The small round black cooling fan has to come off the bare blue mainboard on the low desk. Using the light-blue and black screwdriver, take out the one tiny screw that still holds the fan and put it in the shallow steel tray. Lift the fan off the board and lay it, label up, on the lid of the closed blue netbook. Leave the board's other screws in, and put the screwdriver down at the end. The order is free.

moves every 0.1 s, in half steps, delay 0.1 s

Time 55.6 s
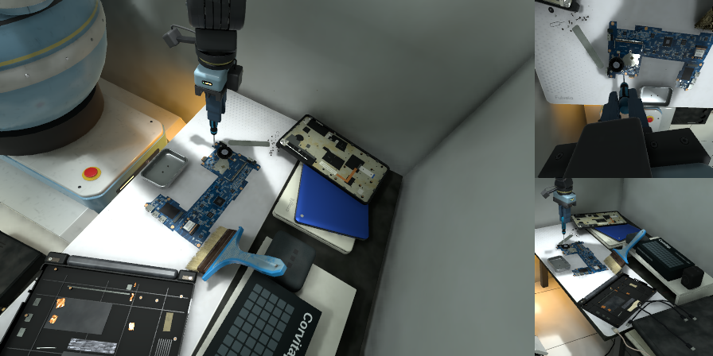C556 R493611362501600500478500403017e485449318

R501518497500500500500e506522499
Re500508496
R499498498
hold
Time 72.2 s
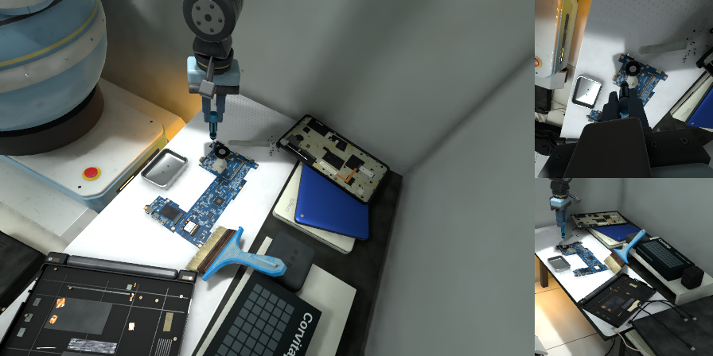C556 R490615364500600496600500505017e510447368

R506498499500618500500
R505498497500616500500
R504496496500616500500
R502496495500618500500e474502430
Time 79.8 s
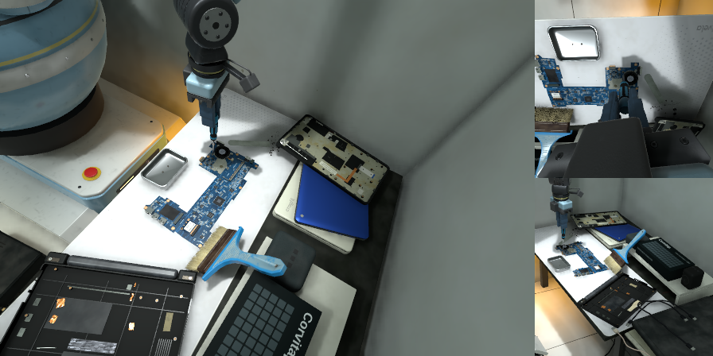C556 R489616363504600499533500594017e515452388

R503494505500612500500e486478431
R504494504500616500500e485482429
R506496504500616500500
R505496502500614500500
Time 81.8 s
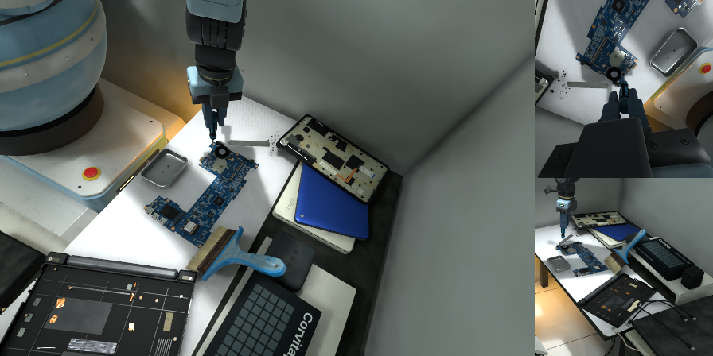C556 R491615361499600504403500476017e482456312

R498500501499542498500e460532455
Re484514481
hold
hold
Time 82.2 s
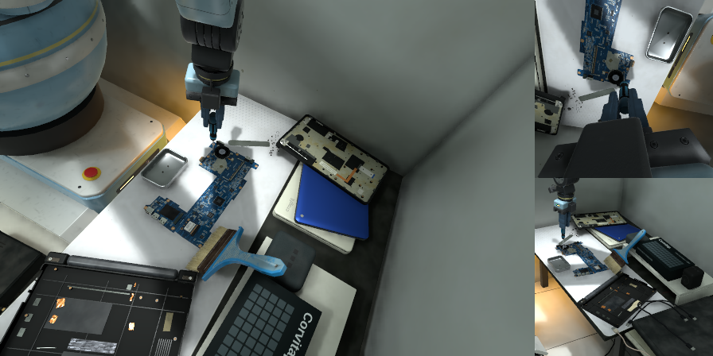C556 R490616361500600504400500502017e474462302

R498500501500500500500
R498502501
R500504500
R500504500500498500500
R500502500500486500500
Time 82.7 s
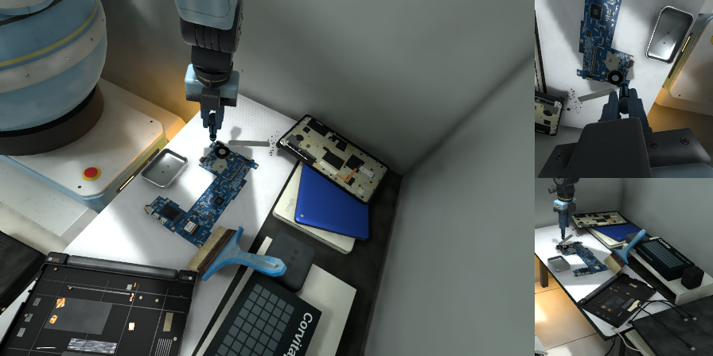C556 R490617361500600504400500502017e475463303

R500502500500474500500
R503502501500462500500
R502502499500456500500e535484538
R503502501500450500500e538482544
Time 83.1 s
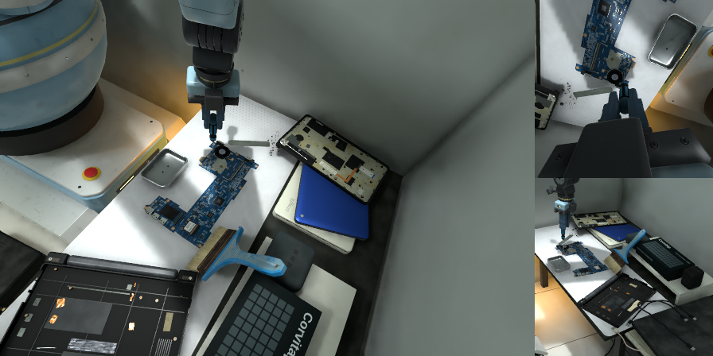C556 R491617361499600504402500481017e481459309

R503502501500444500500e540482549
R503502501500440500500e545480558
R501502502499438498500
R502502504499436498500
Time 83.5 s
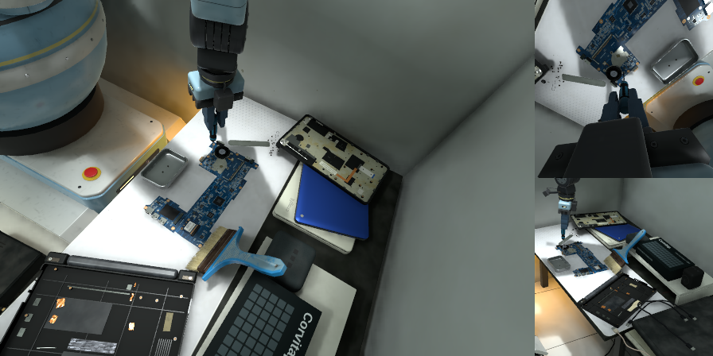C556 R491617361498600504414500449017e487454318

R504502503499434498500
R504502503500432500500
R502502504499432498500
R502502504499430498500e529498550
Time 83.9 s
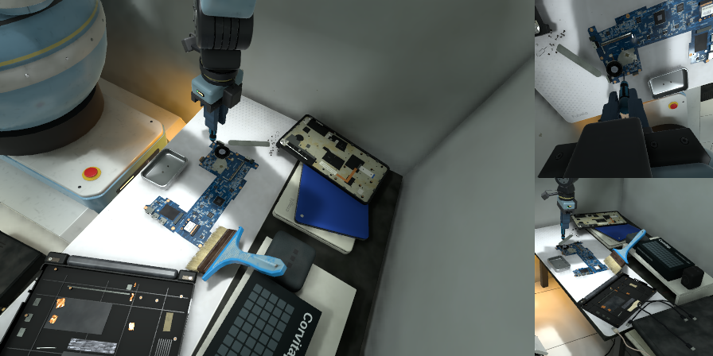C556 R491617362496600503447500415017e496450332

R502502504499428498500e525500546
R502502504499426498500e523500547
R500502504499424498500e522502545
R500502504499422498500e520502539
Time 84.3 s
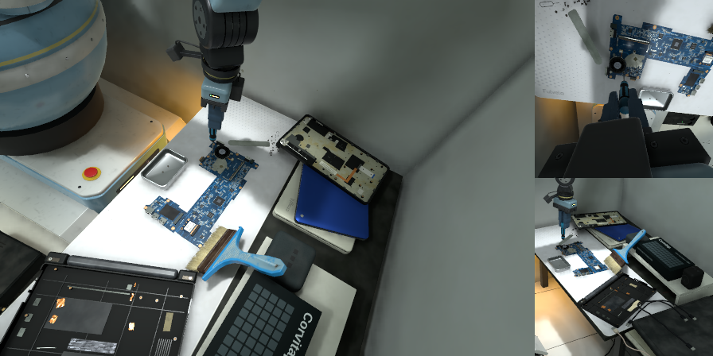C556 R492617362496600500502500400017e503448346

R500502504499418498500
R500502504502416499500
R500502504502416499500
R498502505501418497500
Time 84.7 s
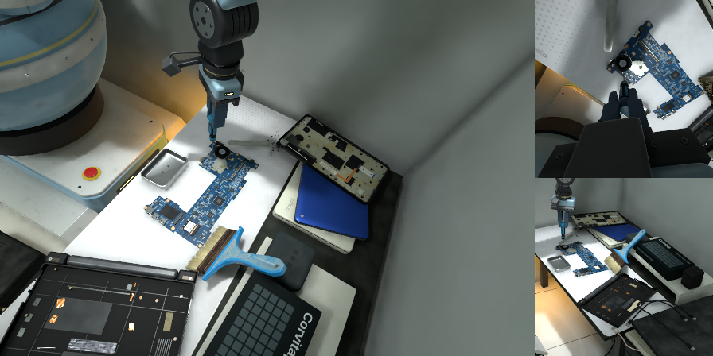C556 R492617363496600498551500414017e506448354

R497502504501418497500
R497502504502416499500
R497502504500416500500
R495502503500416500500e512510532
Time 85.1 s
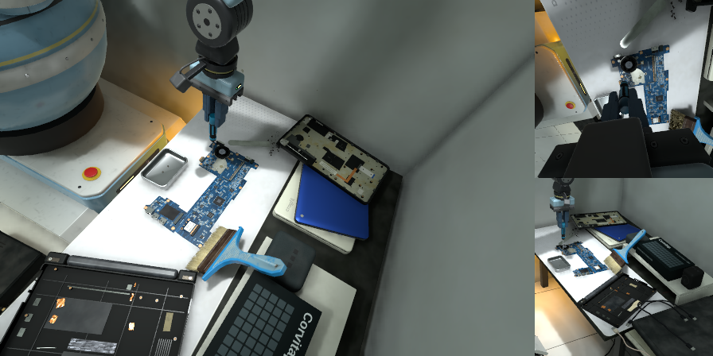C556 R491617364498600496590500457017e509448362

R496502502502416499500e508510525
R496502500502416499500e510510529
R496502500500416500500
R496502500502416499500
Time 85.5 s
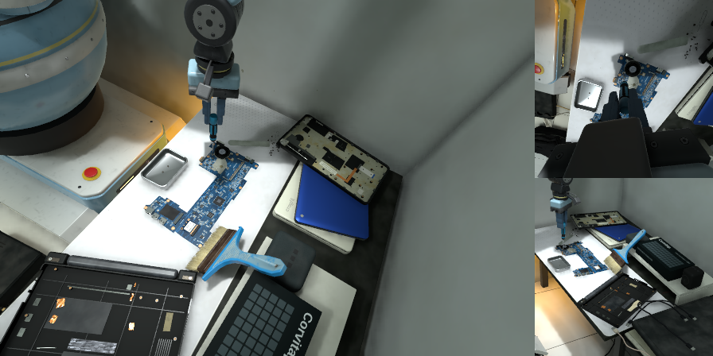C556 R490617364500600496599500516017e511449370

R495502498500418500500
R496502497500418500500
R496502497500418500500e511516544
R496502497500422500500
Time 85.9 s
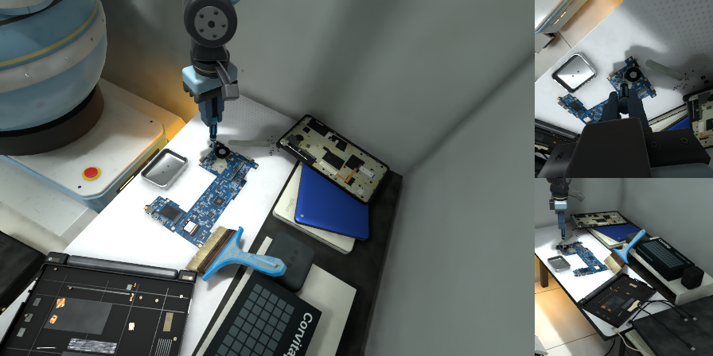C556 R489617364503600497573500569017e513450380

R497502499500430500500
R499502498500442500500
R499502498500454500500
R499502498500472500500
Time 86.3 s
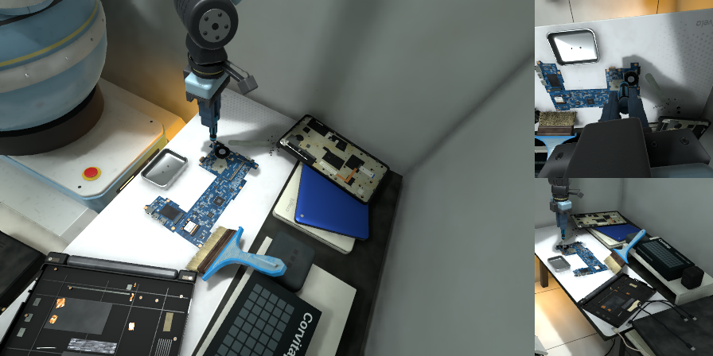C556 R489617363504600499531500595017e515453388

hold
hold
hold
R500496500
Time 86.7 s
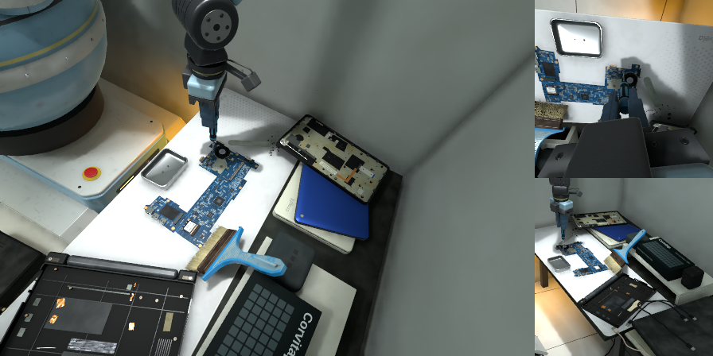C556 R489617363504600499519500598017e515454391

R500490500500508500500
R502490504500546500500
R503490505500586500500
R502494504500608500500e487476428
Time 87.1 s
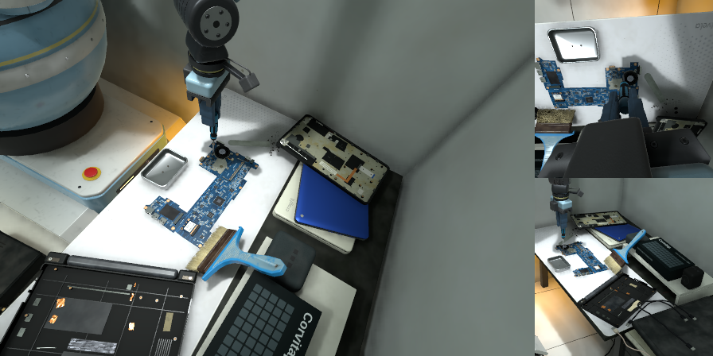C556 R489616363504600498541500591017e515452388

R502494504500612500500e486482427
R504496503500612500500e485486434
R504498504500610500500
R505498502500610500500
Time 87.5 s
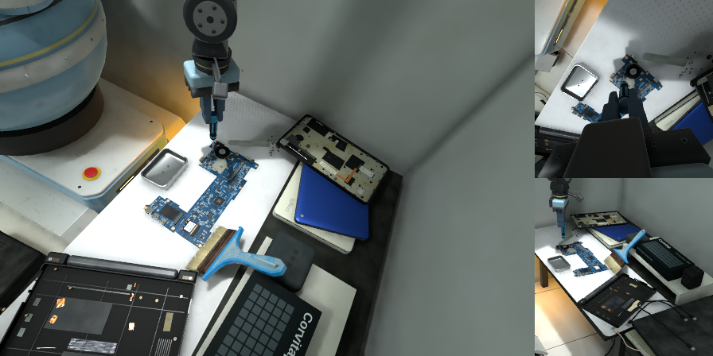C556 R490615364501600496595500533017e512448374

R506496499500610500500
R506496499502612499500
R505498497502612499500
R504498496500610500500e481500440
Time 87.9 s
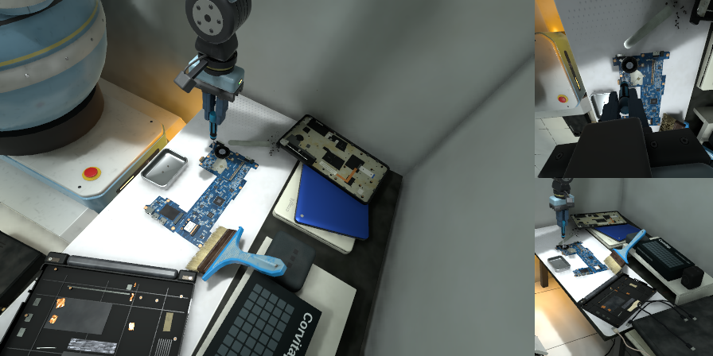C556 R491615364498600497588500453017e509446363

R504496496500610500500
R502496495500612500500
R499498494500612500500
R499498494500610500500
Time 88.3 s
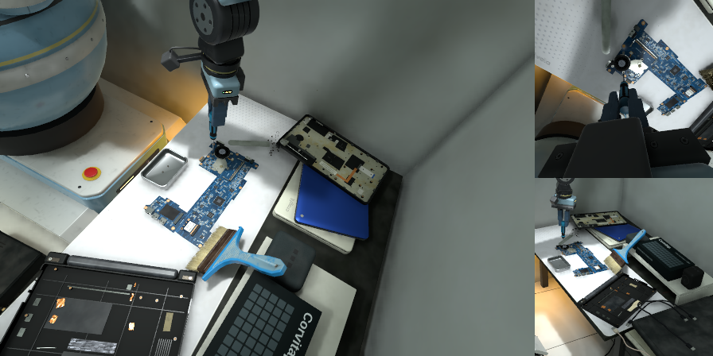C556 R492615363496600499526500403017e505446351

R499496494502610499500e462510414
R497496495502612499500e451516402
R495498494500612500500e443524394
R496498496500610500500e434532390
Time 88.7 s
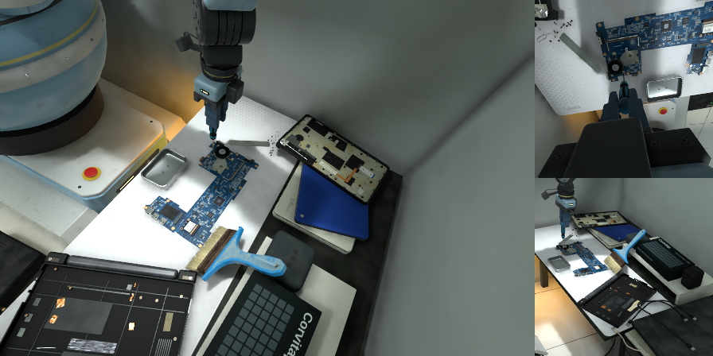C556 R492615362497600502447500415017e497448335

R494498496500610500500e424542384
R495496498502606499500
R495498498502598499500
R496500500500584500500e431552420
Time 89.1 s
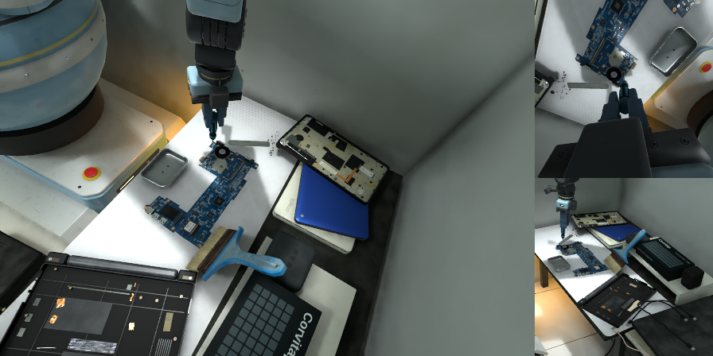C556 R491615361499600504402500479017e482456312

R496500502500568500500
R496500502499540498500
hold
hold
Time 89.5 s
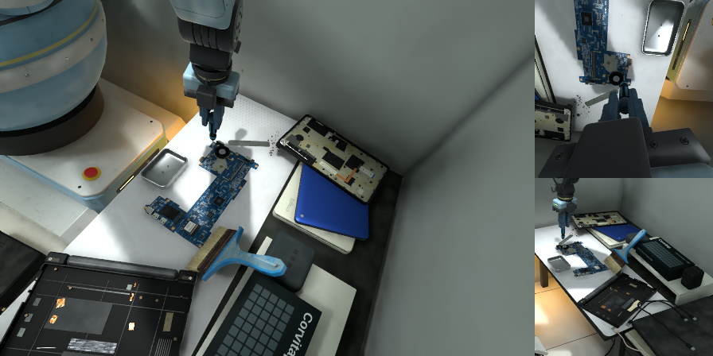C556 R490616361501600504402500519017e471465299

hold
R499500498
R500502500498500501500
R500504500
R500504500498498501500
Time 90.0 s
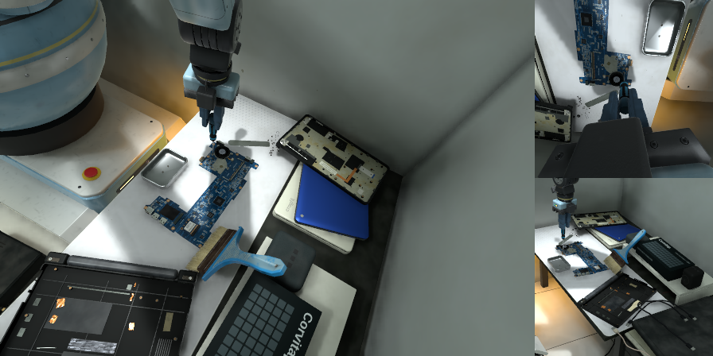C556 R490616361501600503402500519017e471466299

R499502498500486500500
R500502500500474500500
R502502499498464501500e529486528
R503502501498456501500e535482534
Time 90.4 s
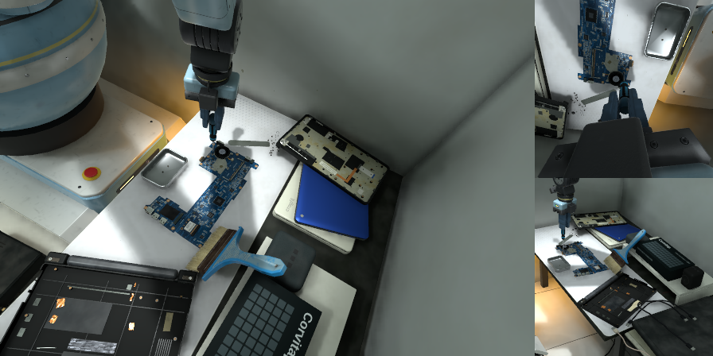C556 R490617361500600504400500507017e473464301

R502502499500450500500e538478541
R503502501500446500500
R503502501498444501500
R503502501497440499500
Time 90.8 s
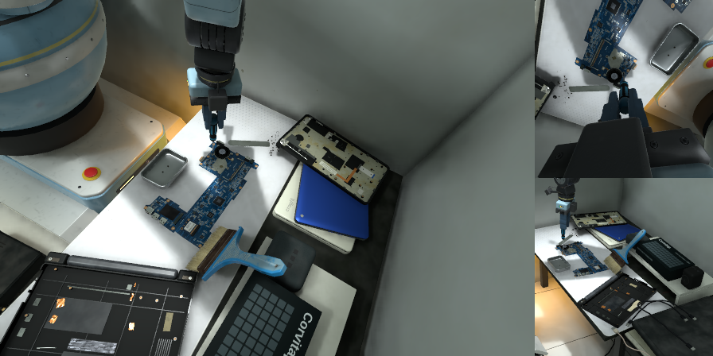C556 R491617361499600504404500471017e481458309

R503502501499438498500
R503502501499436498500e542484557
R504502503498434501500e541486560
R504502503498432501500e538490559
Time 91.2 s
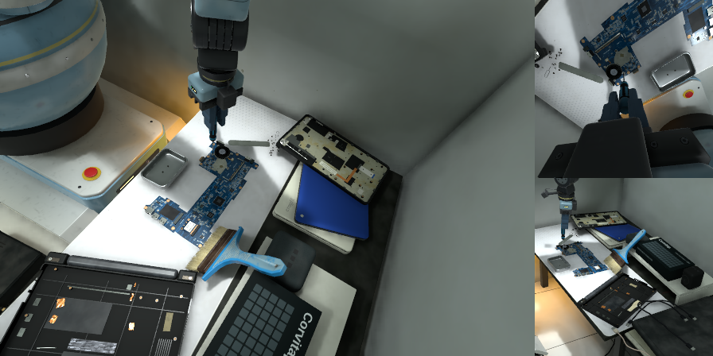C556 R491617361497600503431500428017e492452325

R502502504499432498500e536492558
R502502504499430498500e532494555
R502502504499428498500e531496554
R502502504499426498500e529498553
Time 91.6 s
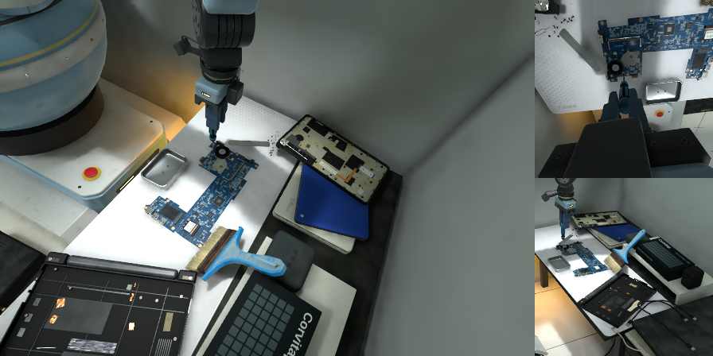C556 R492617362496600501468500405017e498450335

R502502504499424498500e524500548
R501502506499420498500e523502547
R501502506499418498500e520502544
R500502504499418498500
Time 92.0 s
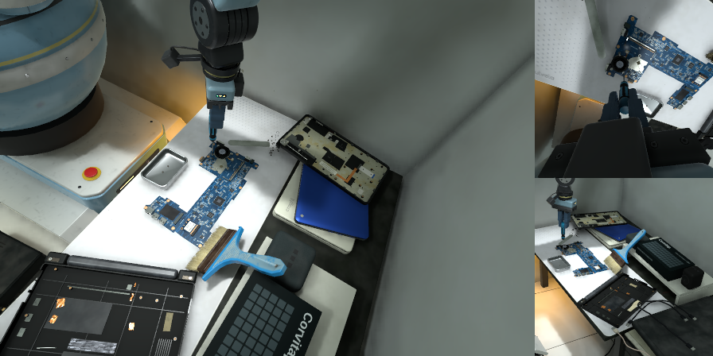C556 R492616363496600499522500403017e503448347

R500502504502420499500
R498502505502420499500
R498502505502418499500
R497502504502418499500
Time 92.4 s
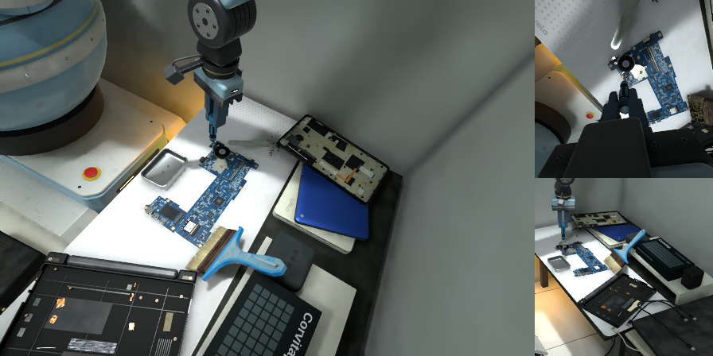C556 R491616363497600497572500431017e507448356

R497502504502418499500
R496502504502418499500
R496502504502418499500e512510532
R495502503502418499500e511510530
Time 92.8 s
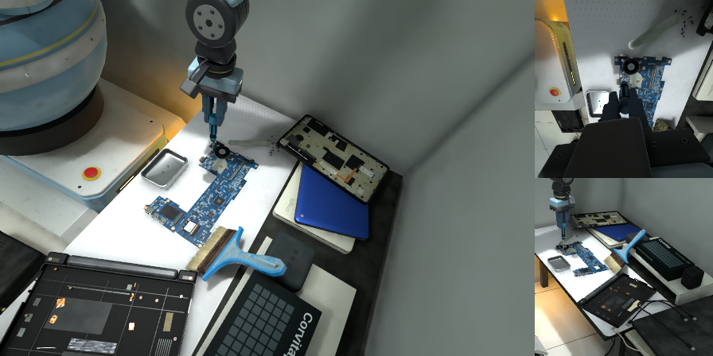C556 R491616364499600497598500483017e510448365

R496502502502418499500e511510530
R496502500500420500500e510512533
R496502500500420500500e512512537
R496502500502418499500e512514541
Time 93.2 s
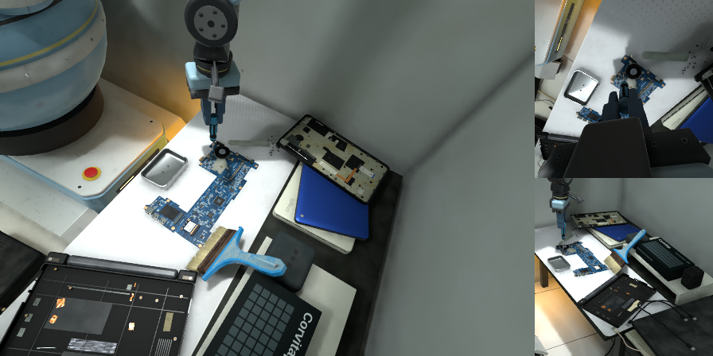C556 R490616364501600497592500540017e512449372

R497502499500418500500e512516547
R496502497500420500500e511518548
R496502497500426500500e510518547
R496502497500432500500
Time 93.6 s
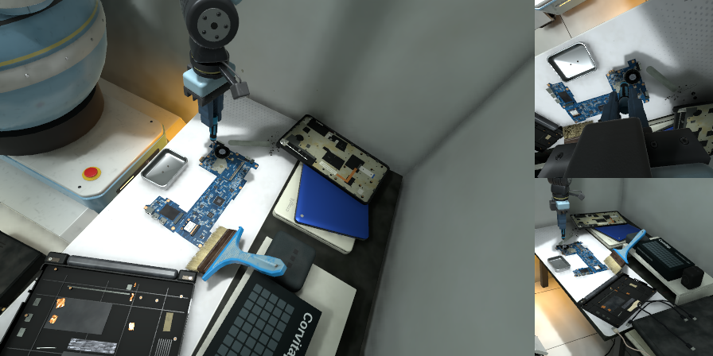C556 R489616363503600498555500583017e514451381

R499502498500442500500
R499502498500454500500
R500502500500474500500
R500502500500490500500
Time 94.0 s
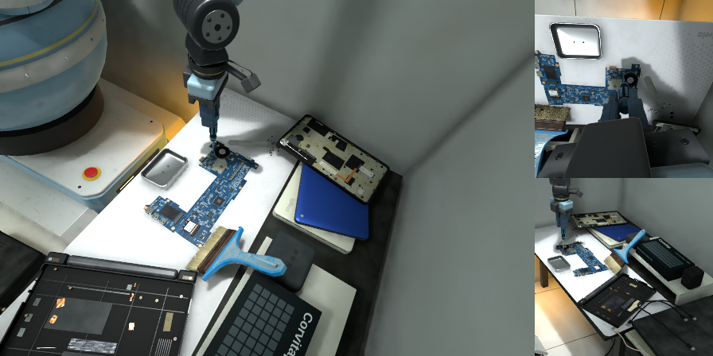C556 R489616363503600499520500598017e515453390

hold
hold
R498496501
R498492501500506500500
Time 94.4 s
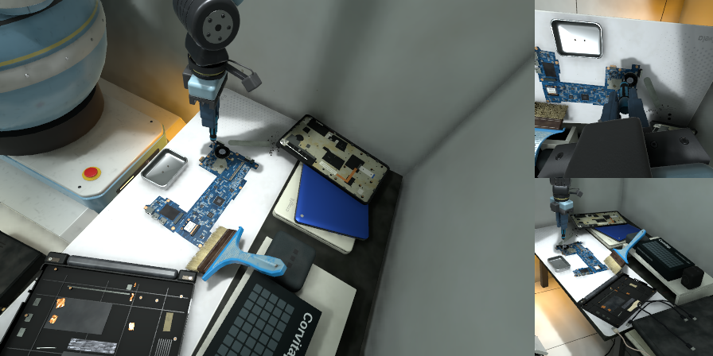C556 R489616363503600500520500598017e515453390

R502490504500546500500
R503490505500588500500
R503492505500610500500
R504496504500614500500e485482429
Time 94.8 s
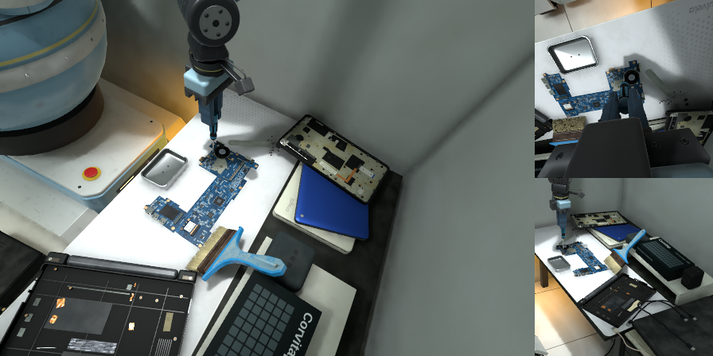C556 R489615363503600498558500581017e514450384

R504498504500614500500e485488429
R504496503500614500500
R504496500500614500500
R506496499500612500500
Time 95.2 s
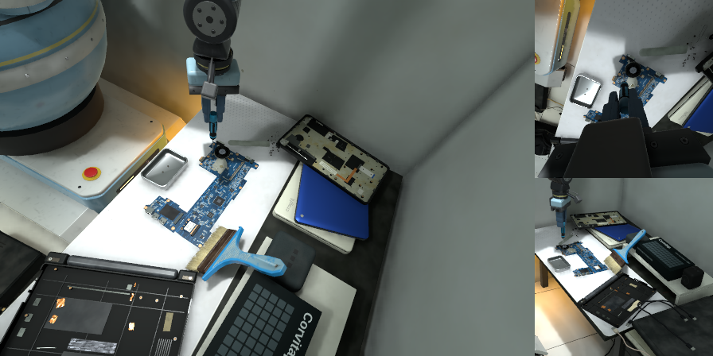C556 R490615364500600497600500500017e510447368

R506498499500612500500
R505498497500614500500
R504498496502614499500
R504496494502612499500e474500430
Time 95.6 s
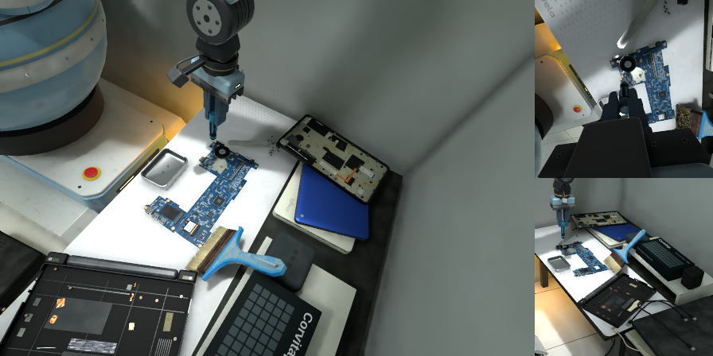C556 R491615364498600497574500433017e508446360

R502496495500612500500e474502430
R502498495500614500500
R499498494500614500500
R498496492500614500500
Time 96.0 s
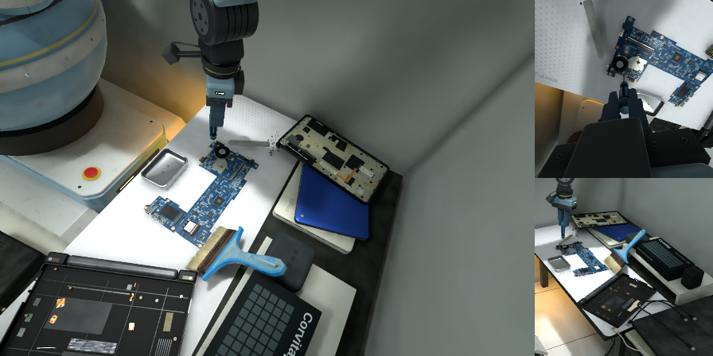C556 R492615363497600500500500400017e502447346

R497496495500612500500
R496498496502612499500e440526393
R494498496502614499500e427538380
R494498496500612500500e420546379
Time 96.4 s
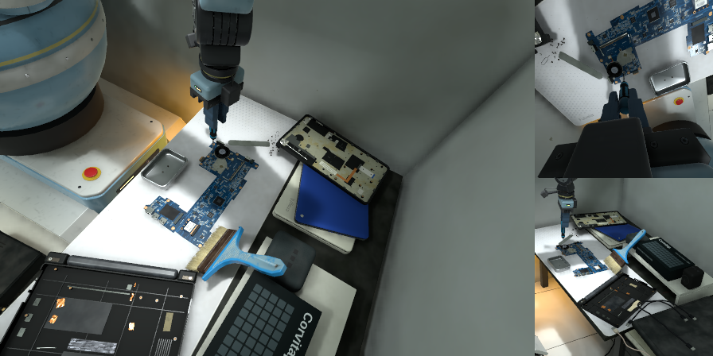C556 R491615361498600503426500433017e493450328

R495496498500606500500
R493498499500600500500
R493500499499586498500e429556421
R496500500499568498500e440552438
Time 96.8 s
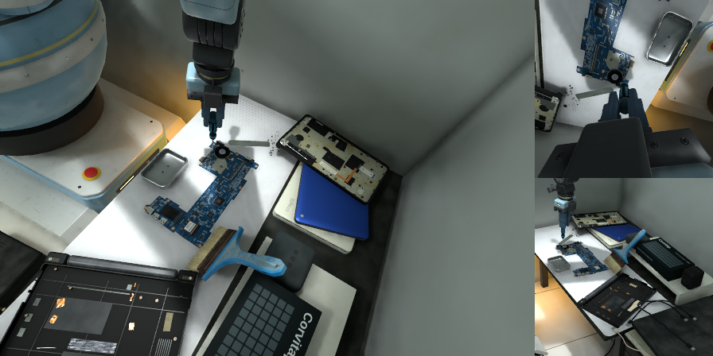C556 R490615361500600503400499503017e477459306

R498498501502540499500
R499498503500516500500
hold
hold
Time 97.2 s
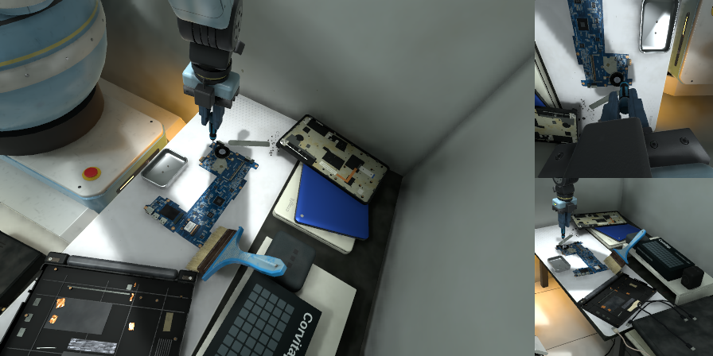C556 R490616361501600503404500528017e469466297

R500500500
R500502500
R500504500
R500504500500498500500
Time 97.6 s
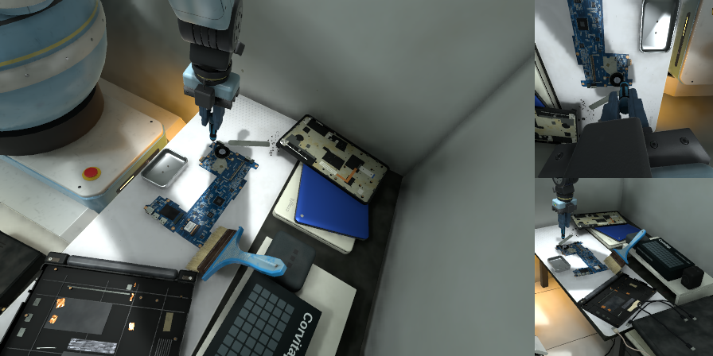C556 R490616361501600503404500528017e469467298

R500502500500486500500
R500502500500474500500
R500502500500462500500
R502502499500456500500e531482531
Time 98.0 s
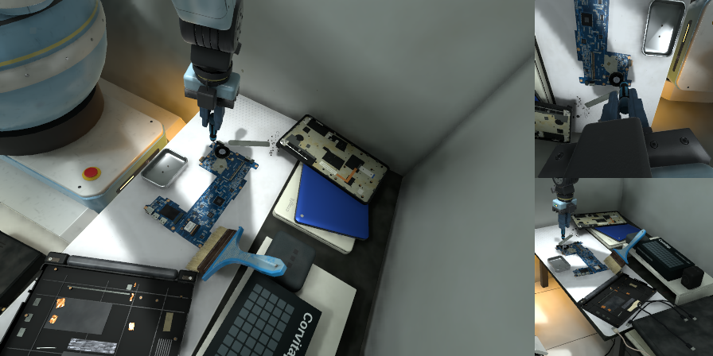C556 R490616361500600503401500516017e472465300

R502502499500450500500
R502502499500446500500
R503502501500442500500
R503502501500438500500
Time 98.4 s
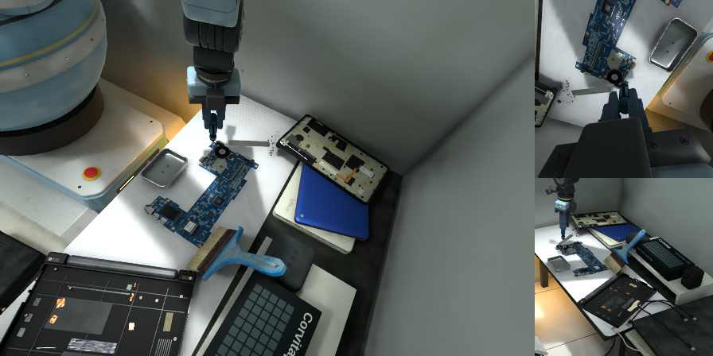C556 R491616361499600503404500474017e482458311

R503502501500436500500e546480557
R503502501500434500500e542484557
R504502503499434498500
R504502503499432498500
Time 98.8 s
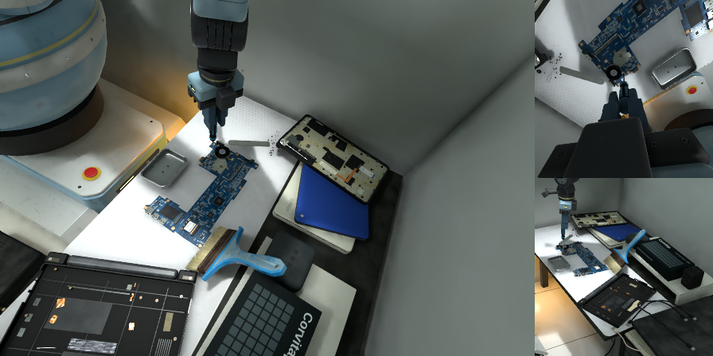C556 R491616361498600503426500433017e491452323

R504502503499430498500
R504502503499430498500
R502502504499428498500
R503502505499424498500
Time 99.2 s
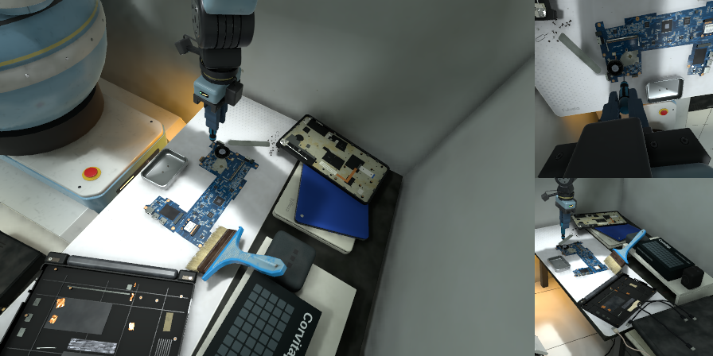C556 R492616362497600502461500408017e497450334

R503502505499422498500e527500549
R503502505500420500500e522502545
R500502504502418499500e520502539
R500502504501416497500e517504538
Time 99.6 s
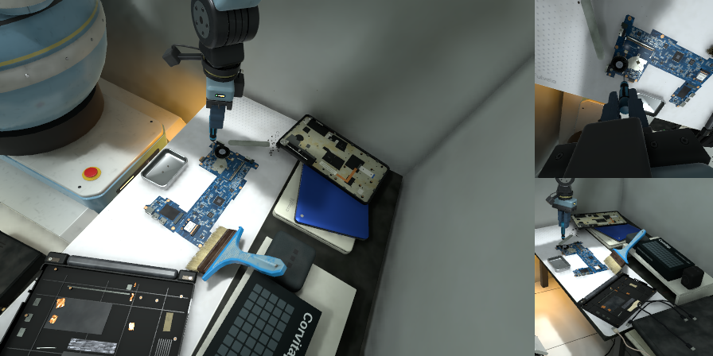C556 R492616363496600499517500401017e503448346

R498502505501416497500e515506535
R498502505500418500500e515506535
R498502505502418499500e514506533
R497502504502418499500e514506533
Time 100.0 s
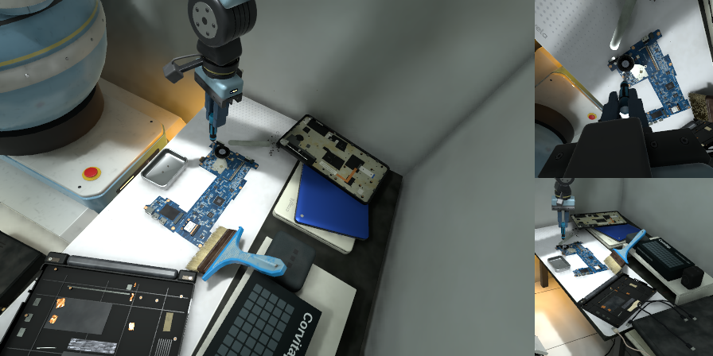C556 R491616364498600497575500434017e507448358

R497502504502416499500
R496502502502416499500
R496502502502418499500
R496502502502418499500
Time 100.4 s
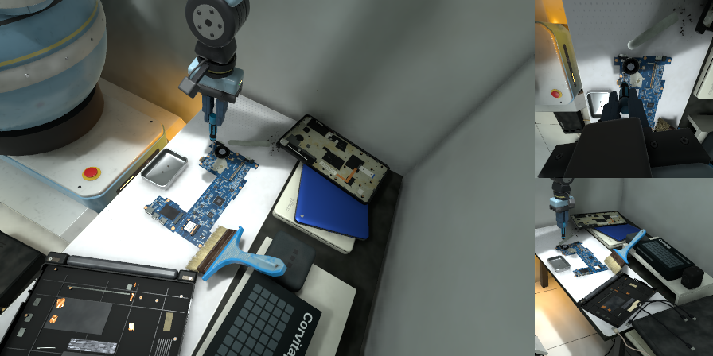C556 R491616364499600497598500480017e509448364

R496502500500418500500
R496502500500418500500e512512538
R496502500500418500500e512512537
R495502498502416499500e511514539
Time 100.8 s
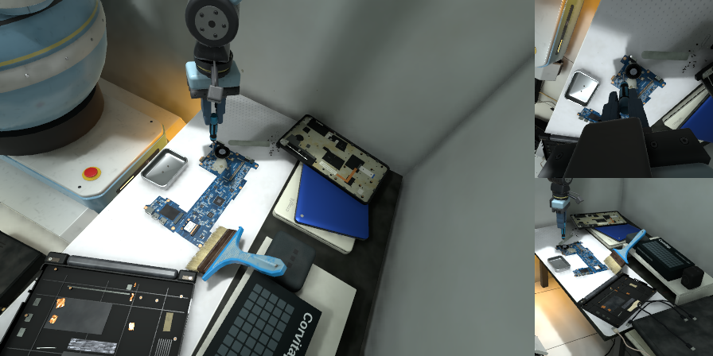C556 R490616364501600497593500538017e512449372

R496502497500416500500e512516547
R496502497500418500500
R496502497500424500500
R498502496500432500500
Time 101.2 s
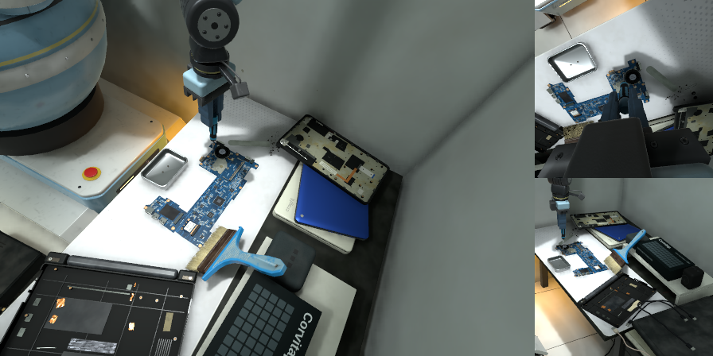C556 R489616363503600498556500583017e514451381

R499502498500442500500
R499502498500454500500
R499502498500474500500
R500502500500490500500
